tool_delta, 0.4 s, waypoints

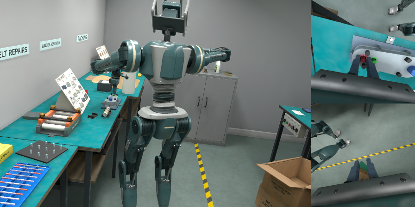R 220 400 1981, 0 100 0, 9 0 100, 22. L -253 579 1995, 0 100 1, -3 1 -100, 20. Base. Camera 644, 4 30 95, 99 -12 0

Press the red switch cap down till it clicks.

R500500500 L500500497500500500507 B500500500
